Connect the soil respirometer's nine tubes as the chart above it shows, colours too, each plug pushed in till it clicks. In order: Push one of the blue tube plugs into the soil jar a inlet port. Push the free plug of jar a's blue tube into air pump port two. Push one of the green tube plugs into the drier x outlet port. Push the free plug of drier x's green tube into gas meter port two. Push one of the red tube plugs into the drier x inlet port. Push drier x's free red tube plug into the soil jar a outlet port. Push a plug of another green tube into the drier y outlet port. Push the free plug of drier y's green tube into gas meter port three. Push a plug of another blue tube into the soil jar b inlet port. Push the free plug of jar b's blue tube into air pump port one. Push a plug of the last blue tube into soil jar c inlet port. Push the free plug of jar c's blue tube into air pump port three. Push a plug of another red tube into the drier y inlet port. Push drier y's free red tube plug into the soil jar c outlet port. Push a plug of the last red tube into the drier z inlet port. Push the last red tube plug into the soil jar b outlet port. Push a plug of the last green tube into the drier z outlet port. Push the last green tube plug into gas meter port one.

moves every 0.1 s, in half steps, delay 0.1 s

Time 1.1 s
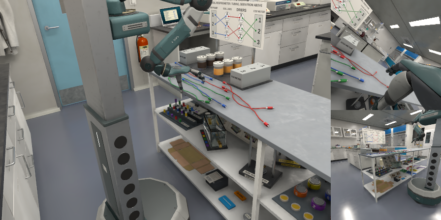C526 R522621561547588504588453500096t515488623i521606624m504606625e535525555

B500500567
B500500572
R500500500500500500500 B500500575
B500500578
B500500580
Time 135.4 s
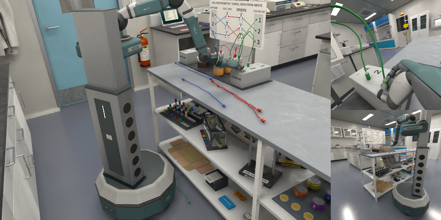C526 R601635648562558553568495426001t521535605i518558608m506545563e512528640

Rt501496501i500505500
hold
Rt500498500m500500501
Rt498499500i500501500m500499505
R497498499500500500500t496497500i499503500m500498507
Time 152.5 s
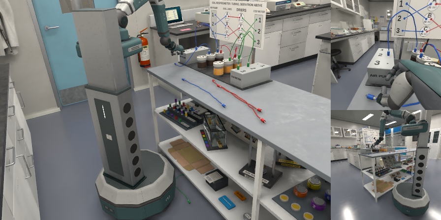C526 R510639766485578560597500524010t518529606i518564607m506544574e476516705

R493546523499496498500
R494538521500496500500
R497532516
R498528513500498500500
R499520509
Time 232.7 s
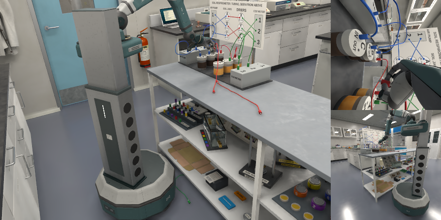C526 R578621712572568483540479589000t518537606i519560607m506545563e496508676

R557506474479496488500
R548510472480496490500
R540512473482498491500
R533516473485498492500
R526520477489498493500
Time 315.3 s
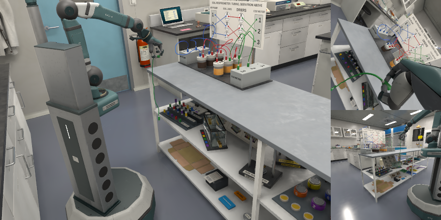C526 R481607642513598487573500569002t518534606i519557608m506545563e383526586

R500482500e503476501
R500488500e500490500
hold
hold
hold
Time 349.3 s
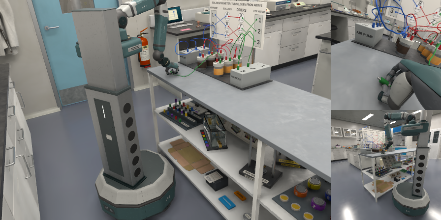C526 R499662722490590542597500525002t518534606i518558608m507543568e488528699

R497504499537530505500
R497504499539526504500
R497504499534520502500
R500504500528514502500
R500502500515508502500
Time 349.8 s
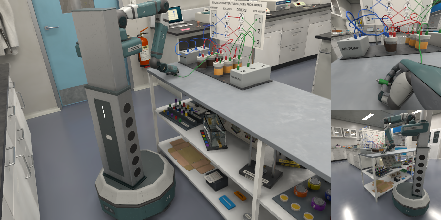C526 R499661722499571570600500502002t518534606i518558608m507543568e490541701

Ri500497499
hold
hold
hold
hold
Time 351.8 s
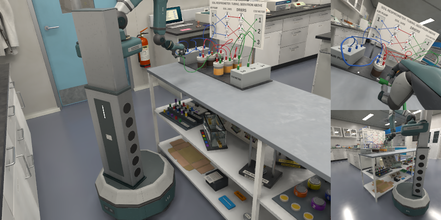C526 R517624706515593535593475525002t518534606i518557608m507545563e486498679

R551428450457480478500
R552436446459480475500
R551448442459480475500i502492495
R552460438458482473500t501509495i502491494
R551470436459482471500t501511495i502489494
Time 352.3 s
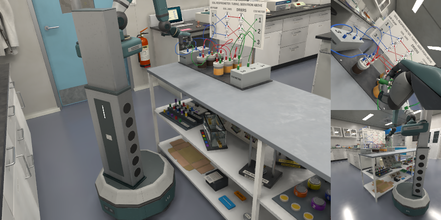C526 R531607691532595502580471553002t518534606i519557608m507545563e474480663

R548480434461484468500t501513493i502488493
R547490431460486466500t501514493i502487493
R547498429458488467500t502515491i503486491
R545504431459490469500t502514493i502487492
R547508431459492469500t501510496i500491495m500501499
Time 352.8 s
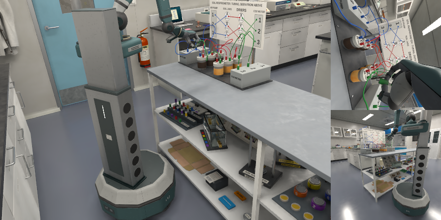C526 R545603672560576475563474573001t517535605i520557607m507545563e477481656

R552512433459494469500t501507497i501492496
R560518437457496470500t501506497i501494497
R574526447458496473500t501508496i502492496
R585532463463496476500t501510495i502490494
R590538486474496483500t501511494i502489493
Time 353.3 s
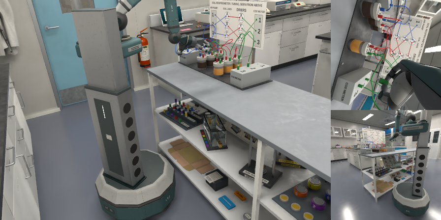C526 R563606656578544455554489583002t518534606i519557608m507546562e492494652

R592542507485496492500t501513493i502487492
R593542521t502514492i503486492
R592540532500496500500t502515492
R591534536
R591530536502496499500
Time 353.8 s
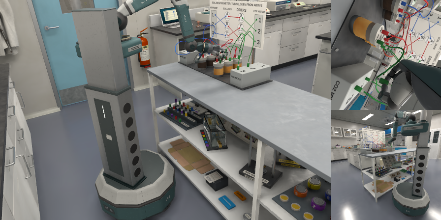C526 R588617658582534453551495586001t518535605i519557607m507546562e504511653

R589522535
R586516534501496502500
R584510532
R579508530
R572506523
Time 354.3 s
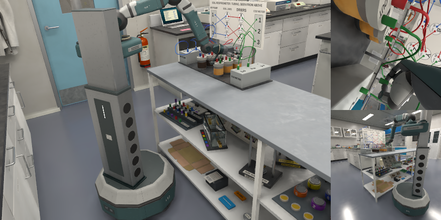C526 R610622665583534455550495587001t518535605i519557607m507546562e509526655

R568504516
R561502508502500499500
R558502503502502499500t501516492i503485491
R551502496
R543502491501502502500
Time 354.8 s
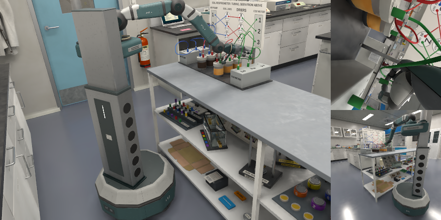C526 R630624667582534454550494586001t517535605i519557607m507546562e512539655

R536502489500502500500
R530504488502502499500t502512494i502488494
R520510491502502499500t502508497i501492497
R511516494t502507497i501493497
R501514497
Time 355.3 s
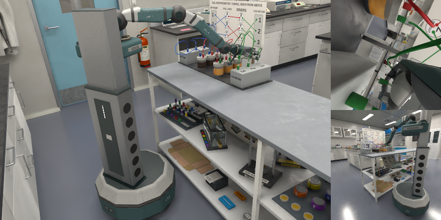C526 R638625663581534452552494585002t517534606i518557608m507546562e513550653

R497510499
R498506501
hold
hold
hold
R500504500501500496500
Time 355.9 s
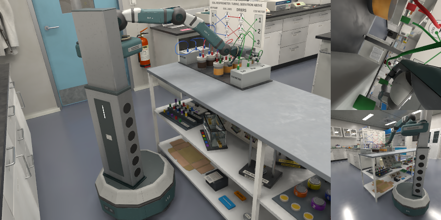C526 R638627663581534452552494585002t518534606i518557608m507546562e513552653

R500508500503500491500
R501510502501500491500
R501508502
R498510501
R498510501502500499500
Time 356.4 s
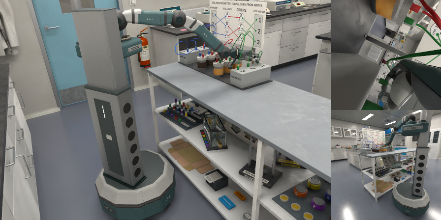C526 R638629663583530453552490585002t518534606i518557608m507546562e513556653

R500510500506502506500
R500512500509502516500t501509496i502491495
R497514499512504519500t501511495i502489494
R497514499512504519500t502512494i502488493
R497516499512504519500t503514493i503486492
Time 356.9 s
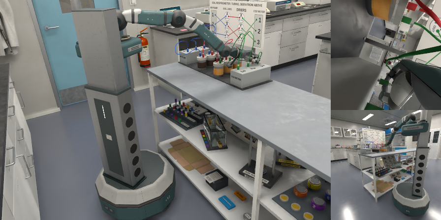C526 R638631664579540454554489583002t516535606i518557608m507546562e513555653

R496518499512506519500t504515492i503485491
R492522496508504512500i501484490
R494526495504502505500
R496528495
R496530495501502502500
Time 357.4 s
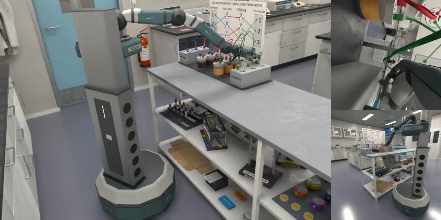C526 R638632663573552455558488580000t515536605i518557608m507546562e513554653

R494528495
R492530496501500502500
hold
R495530497
hold
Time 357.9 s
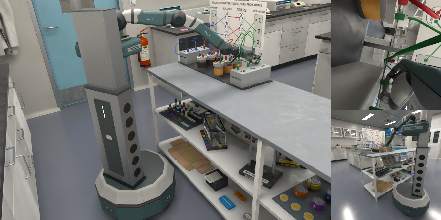C526 R638633663573552455559486580000t515536605i518557607m507546562e513556653

hold
R497520499495498506500
R498510501494498506500
R498506501
R500502500497498503500t502512494i502488494
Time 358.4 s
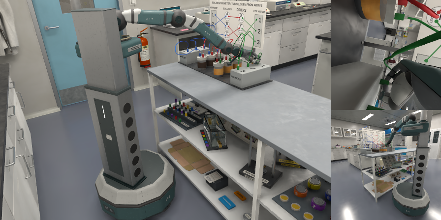C526 R638633663572552455559488580001t516535605i519557607m507546562e513555653

Rt500504498i501496498
Rt499499500i499501500
R498506501t499497500i497503500
Rt499495499i498504499
Rt500494500i498506499m500499505
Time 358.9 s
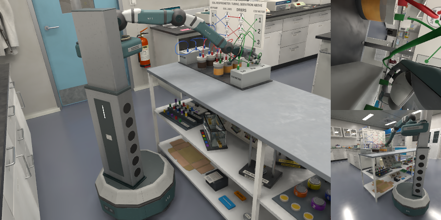C526 R638633663572553455558490581004t516533606i519559608m507546562e513554653

Rt501495501m500499506
Rt501499501i499503501m500500506
R498498501m500500506
R491494505t501502500m500499505
R481486512500498500500m500499505
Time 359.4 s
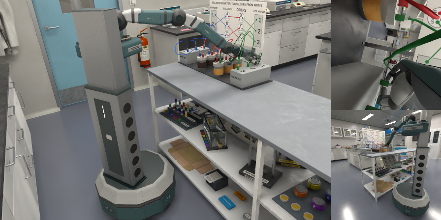C526 R637633663572553455558490581012t517528606i517565608m507545569e513554653

R467476517498496501500
R452472515
R437470505500498500500
R422468493
R417468482
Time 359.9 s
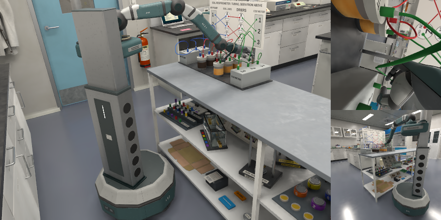C526 R627627667573552456556491582010t517529606i517565608m507544574e512537655

R412470475501502502500
R413472469
R414474466500504500500t499494500i499506500
R415476464500504500500t499491501i499509500
R415478462501504502500t499491501
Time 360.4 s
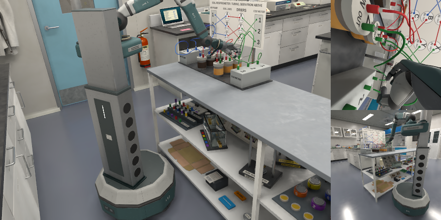C526 R603619661573552455557490581012t517528606i517566608m507544574e506515653

R415476462504508505500t500495500
R416474461509510510500
R423472461519516519500
R430472465527522527500
R443474472533526532500
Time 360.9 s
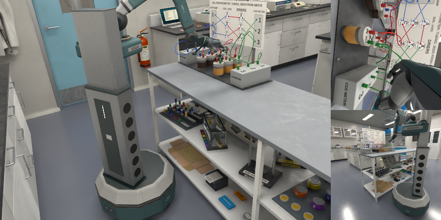C526 R580612652564561454564489576024t517520607i516574608m507544574e496498649

R455476478534528533500
R463480482531528532500
R468480485528528529500
R470482486525526526500
R476486489522524522500
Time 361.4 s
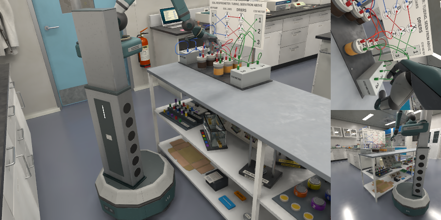C526 R566607647533587464584491554024t517520607i516574608m507544574e484485645

R479488492517520520500
R483490493514518517500
R487492493510514512500
R492494496507510508500
R495496497
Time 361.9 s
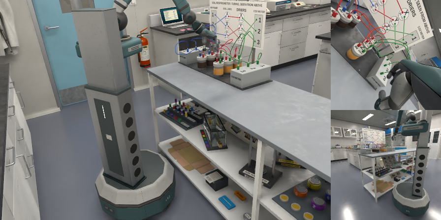C526 R560604646512596474593498537024t517520607i516574608m507544574e478480643

R499498498501502502500
R500500500
hold
hold
hold
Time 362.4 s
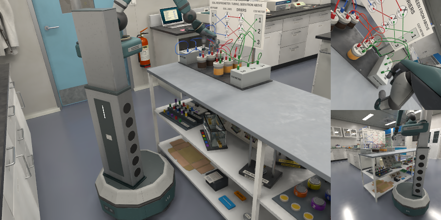C526 R559604645509597476594500535024t517520607i516574608m507544574e478480643

hold
hold
hold
hold
hold
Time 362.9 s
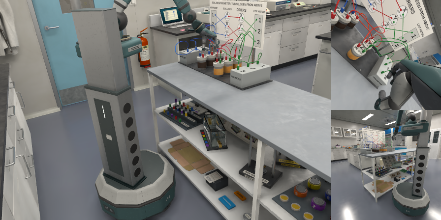C526 R559604645509597476594500535024t517520607i516574608m507544574e478480643

done
